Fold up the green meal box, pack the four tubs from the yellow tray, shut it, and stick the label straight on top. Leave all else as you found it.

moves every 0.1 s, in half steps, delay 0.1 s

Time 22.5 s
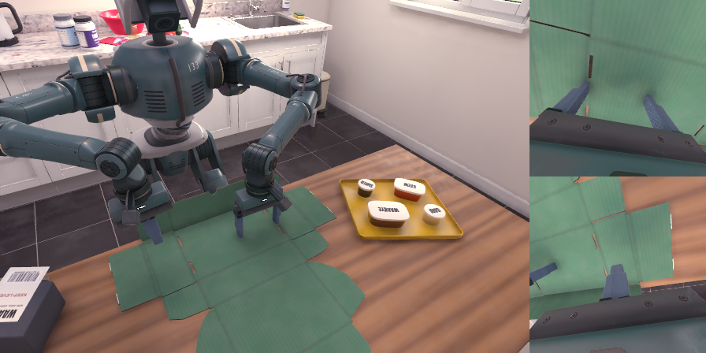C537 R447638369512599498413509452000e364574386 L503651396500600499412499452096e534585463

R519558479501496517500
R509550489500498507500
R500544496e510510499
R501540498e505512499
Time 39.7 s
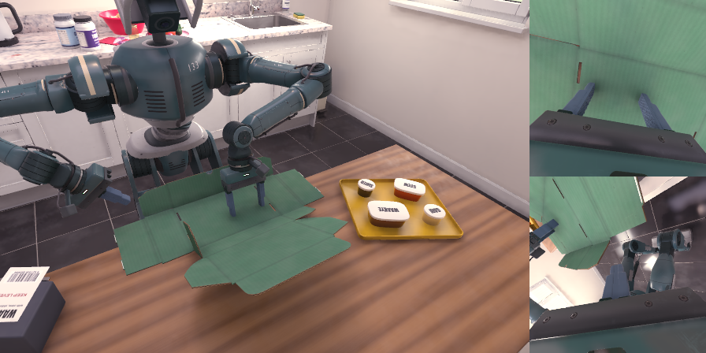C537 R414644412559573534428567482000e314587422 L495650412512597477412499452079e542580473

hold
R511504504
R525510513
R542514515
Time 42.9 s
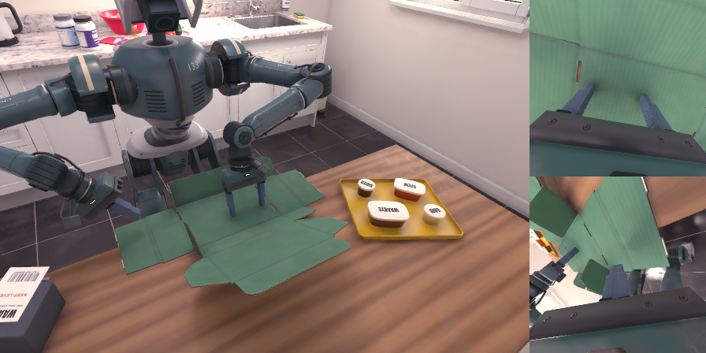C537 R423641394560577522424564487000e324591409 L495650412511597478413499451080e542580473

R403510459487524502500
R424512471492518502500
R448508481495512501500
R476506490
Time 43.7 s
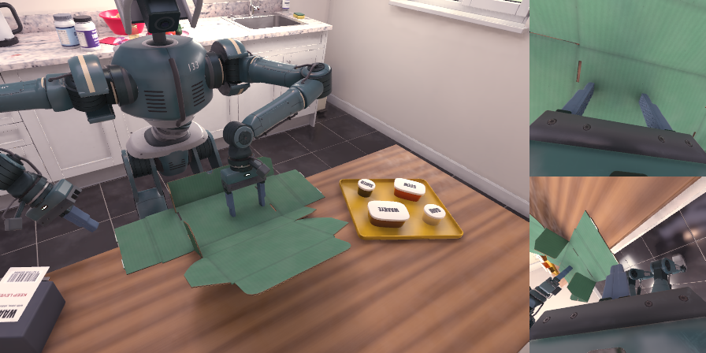C537 R403643386561579505421561494000e311584427 L495650412511597478413499451080e542580473

R504528498
R508550498500502500500
R512562500
R517564503
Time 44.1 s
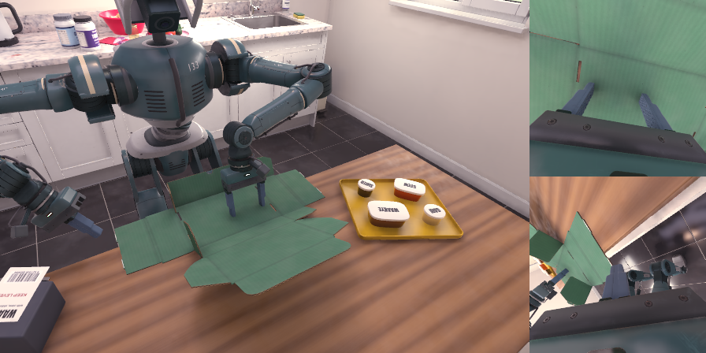C537 R404650386561579505421561494000e312585425 L495650412511597478413499451080e542580473

R523560504
R528548507
R529532510
R524506510
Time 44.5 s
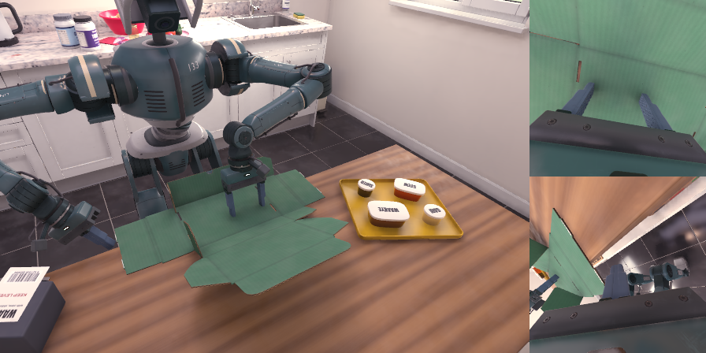C537 R409660387561579505421561494000e316588420 L495650412511597478413499451080e542580473

R520482509
R518456508500498500500
R518440508499492502500
R527424514501480503500
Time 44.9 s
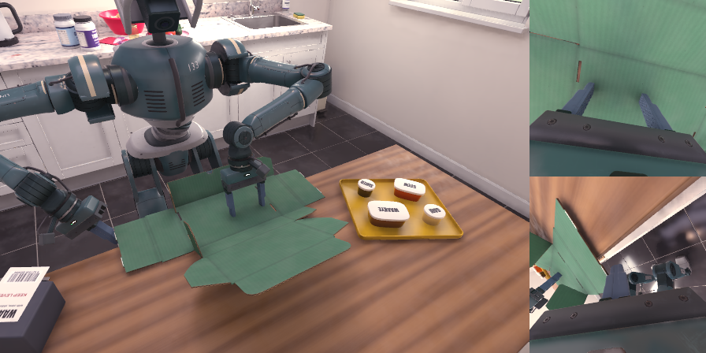C537 R413655389561579505421561493000e316589418 L495650412512597478413500451080e542580473

R535414519500470504500
R546410525500460504500
R553410529498456503500e544504442
R563416535499460502500e558500434
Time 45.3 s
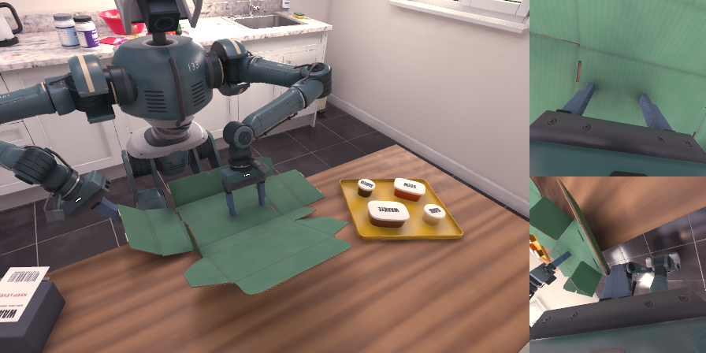C537 R420638393556581517423558475000e319589414 L495650412512597478413500451080e542580473

R570426539499466502500e566492432
R573442541501478503500e567494437
R573454541502490501500
R560468533
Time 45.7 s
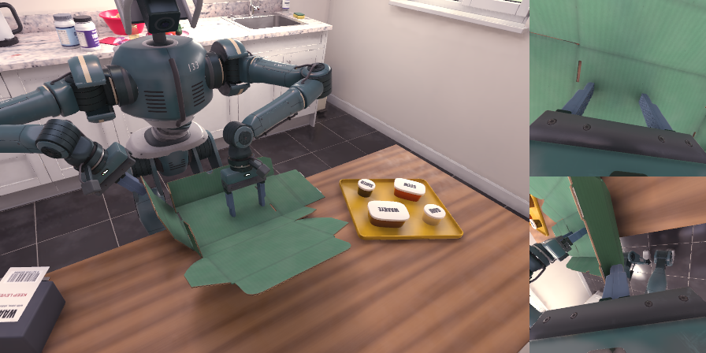C537 R434624401550582528428557460000e332588401 L495650412511597478413499451080e542580473

R537482520
R508496502
R482502487
R457494470499500502500
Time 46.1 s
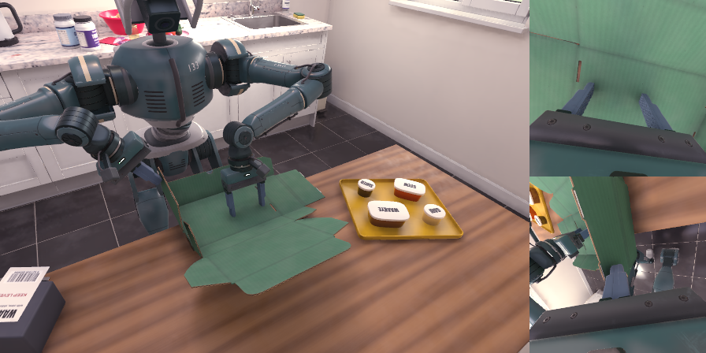C537 R439621404550582528428557460000e339588396 L495650412511597478413499451080e542580473

R446480461496500507510
R453458461494500510507
R471446467491500515516
R504452477490500522500
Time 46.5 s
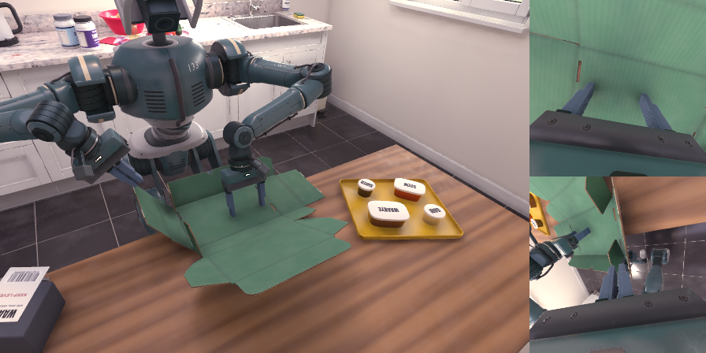C537 R430615397546585525426552458004e334587399 L495650412511597478413499451080e542580474

R532468489486500527524
R554484499485500529500 L498508503
R565492504483500529521e605458455 L501498505502500501492
R576502513484500528500 L510482511501500505500
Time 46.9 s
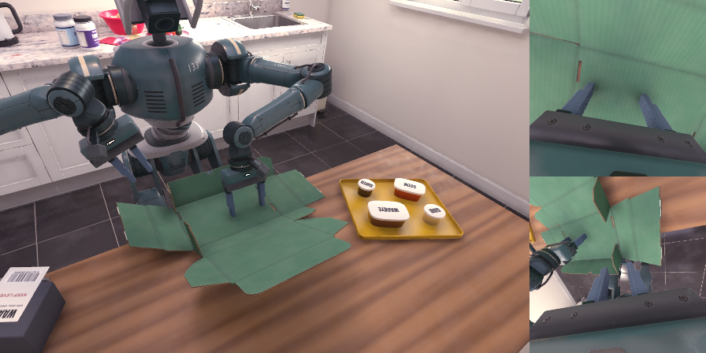C537 R437609395529594517418533454036e347581391 L495650412511597479413500451081e542580473

R586510520485500526519 L524466519500500512480
R595526528486500524500 L541462529501502522500
R602538532487500522514 L557468538502502529477
R600552531488500521500 L568472542500500535500
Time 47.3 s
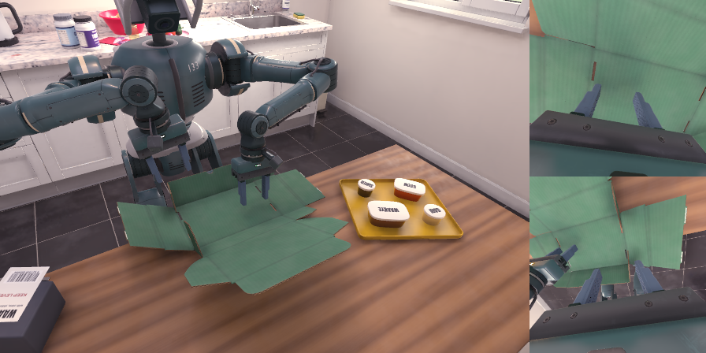C537 R455612399510599506414512451063e373574385 L502644417500598479413490452053e548579482

R585566525491500515500 L572476540499500537476e538516608
R561590511493500508500 L578482530497496540500e528520602
R540608498496500502500 L585488518495492544478e518526587
R524614491 L591492507496490546500e510528569
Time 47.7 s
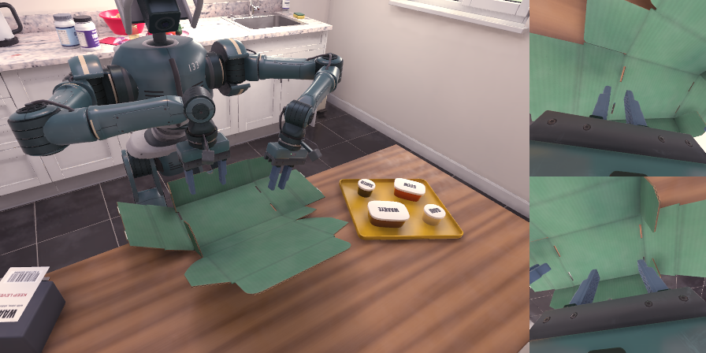C537 R471627403500600500413500451068e397575386 L517640424475594477420466451021e556582504

R516608489500500500500 L594496498494488545484
R508588491 L589500471495488539500
R506566494 L582502444497490528500
R504548498 L569506415500494516500
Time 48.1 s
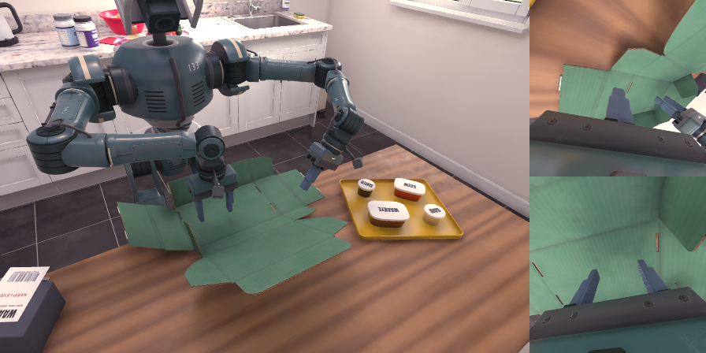C537 R473647402500600500413500451068e401586386 L537639422450582471438443446000e557588513

R501538498 L558508397501496505500
R500526500 L541508408503496499500
R498520499 L526506432
L515504463
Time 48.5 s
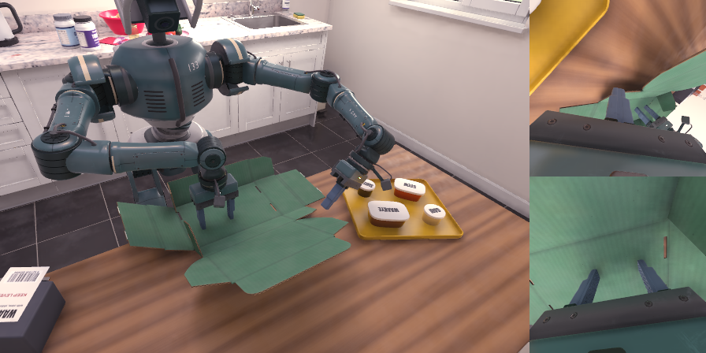C537 R474653401500600500413500451068e401589386 L548640404447579470443440444000e553592492

hold
hold
hold
hold
hold
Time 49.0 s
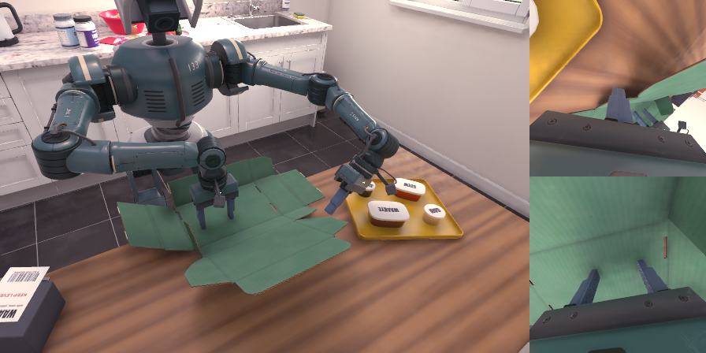C537 R474653401500600500413500451068e401590386 L549640401448580470442441444000e550592487

L500504496
hold
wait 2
L494508494498500503500
R498518499 L487516490496500507500
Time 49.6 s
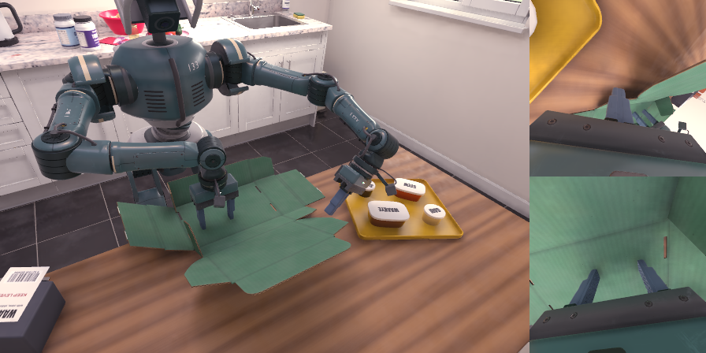C537 R474653401500600500413500451068e401590386 L549641401448580470442441444000e550592486

L472526493496500511500
L459530499495500513500
L453526521495500509500e518508541
L453512540497500505500e523500563
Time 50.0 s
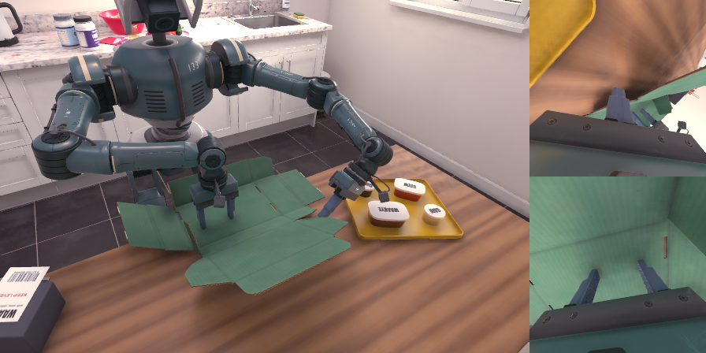C537 R474653401500600500413500451068e401590386 L543645400443575467446435446000e550596488

L457496553e525492568
L450488557
L445480546
L443470529
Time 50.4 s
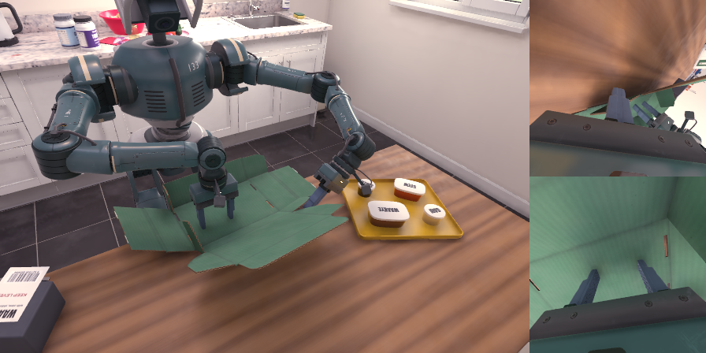C537 R474653402500600500413500450068e401590386 L534644409441573466448433447000e555595501

L434470505
L431478487
L433492468
L439506457
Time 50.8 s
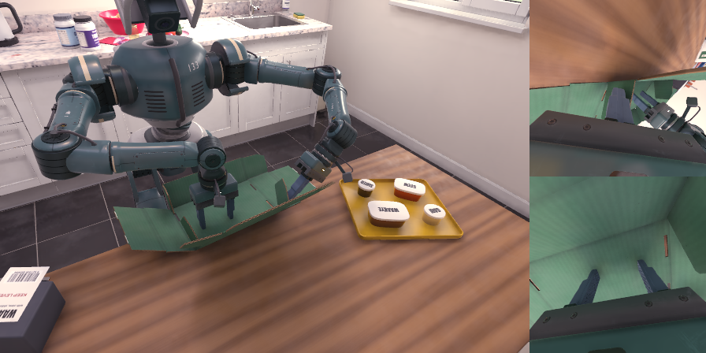C537 R474653402500600500413500450068e401590386 L522638412441573466447433447000e556592505

L449522453
L463532453
L477532463e486508457
L487524474
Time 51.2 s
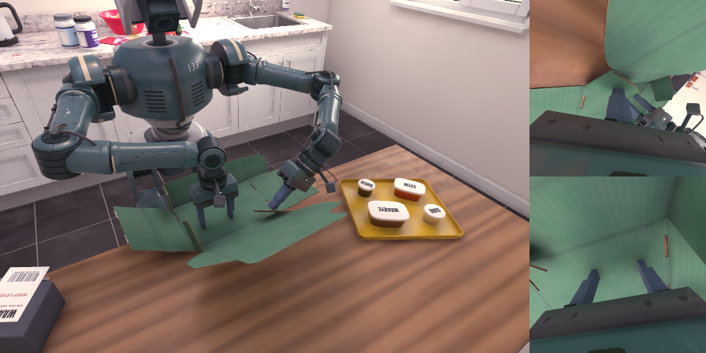C537 R474653402500600500413500450068e401590386 L511641403441573466447433447000e553594495

L496514486
L500506496
L509492508
L517482522
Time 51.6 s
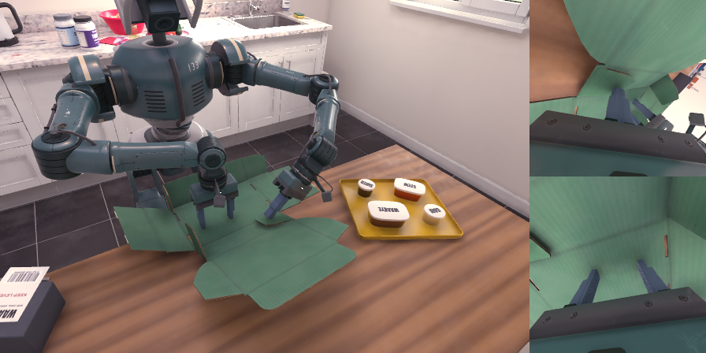C537 R474653402500600500413500450068e401590386 L509644400441573466448433447000e552594492

L540470538
L561466550
L577476559
L579492567
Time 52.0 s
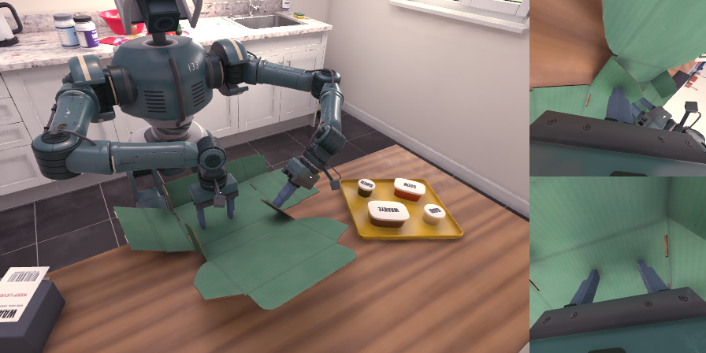C537 R474653402500600500413500450068e401590386 L517639407441573466447433447000e555592500

L563508586502500501500
L540512605e507496602
L515512620e500492618
L492512628e491490622
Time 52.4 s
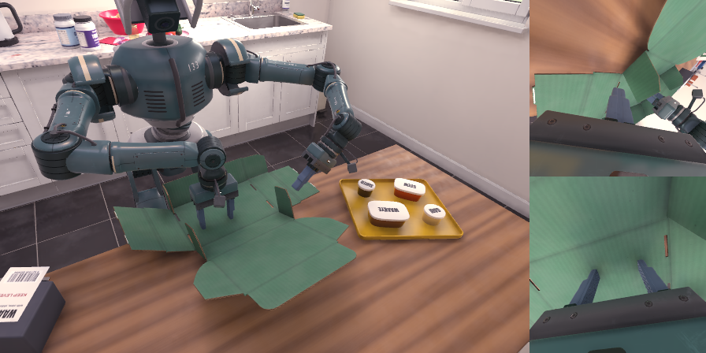C537 R474653402500600500413500450068e401590386 L529638425441573466448433447000e557592518

Re500502500 L467512627e480490625
L449512621
L442510614501500503500
L442510605
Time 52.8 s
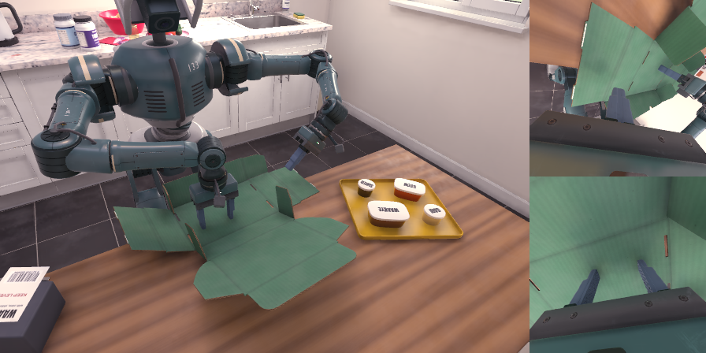C537 R474653402500600500413500450068e401589386 L524641451442574466447434447000e553590544

L453508579
L468506553
L486502524
L496502507
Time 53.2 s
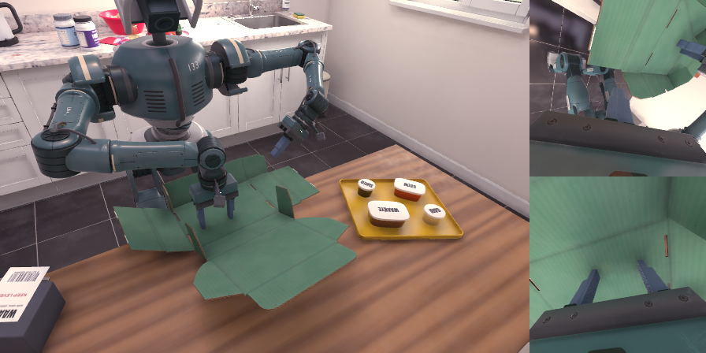C537 R474653402500600500413500450068e401589386 L514642469441573466448433447000e545587561

hold
hold
L491506492
L477510484
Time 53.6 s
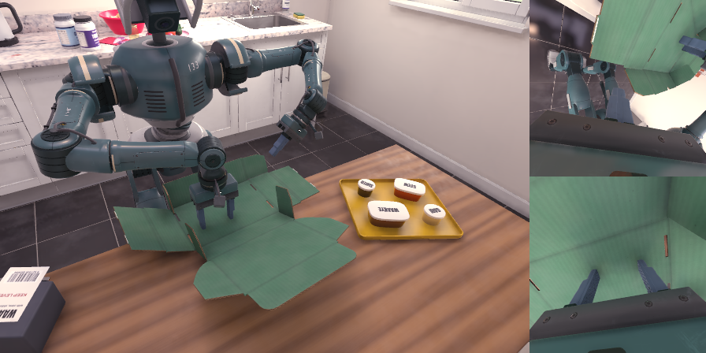C537 R474653402500600500413500450068e401589386 L513642470441573466448433447000e545587562

L466512471
L467512457
L484506444
L501502436500500500500
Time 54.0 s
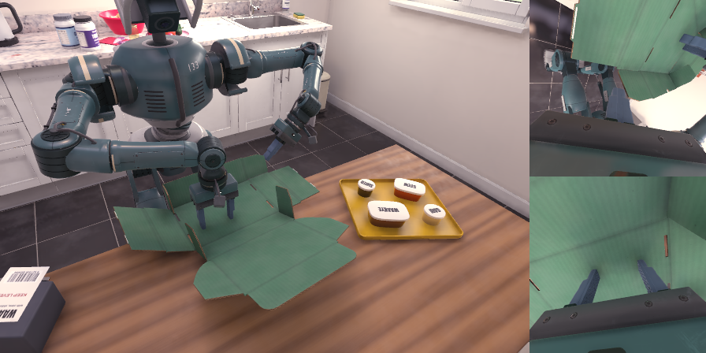C537 R474653401500600499413499450068e401589386 L508644465441573466448433447000e548588556

R500520504502500501503 L512502425
L512500421
L498498425e525506422
L484494428
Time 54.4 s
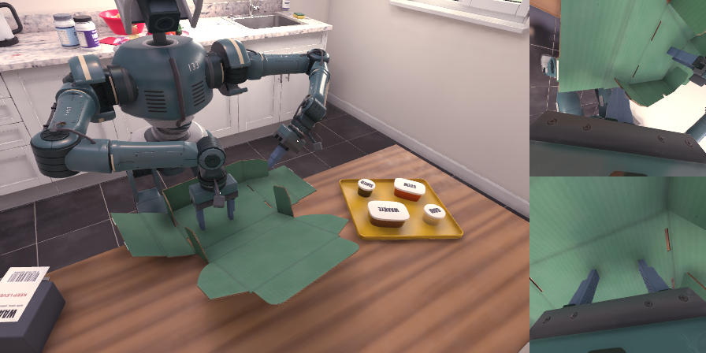C537 R474653401500600499413499450070e401588386 L511642452441573466448433447000e553591544

R500518504 L467492438
L455494446
L444498460501500498500
L438504475
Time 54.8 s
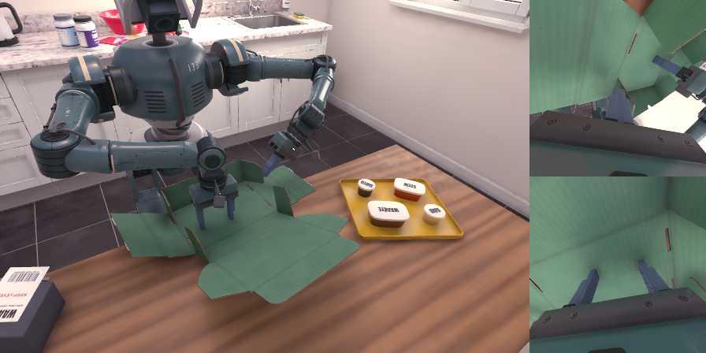C537 R474653401500600499413500450070e401589386 L505641439440573466448433447000e557592529

L436512490
L441520502
L455520509
L471514510
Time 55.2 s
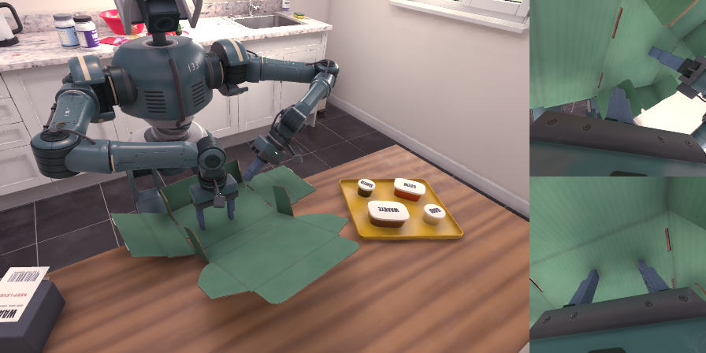C537 R474653401500600499413500450070e401589386 L492642436441573466448433447000e557593521

L488506505
hold
L515496495
L532490493
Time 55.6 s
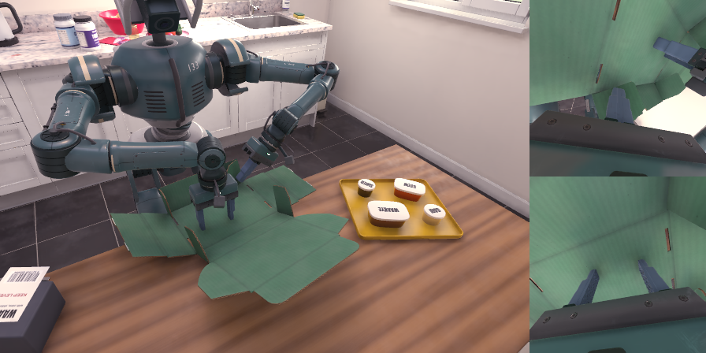C537 R474653401500600499413500450070e401589386 L488644437441573466448433447000e557593520

L558482497
L579476505
L585478522501496503500
L579484535505490508510
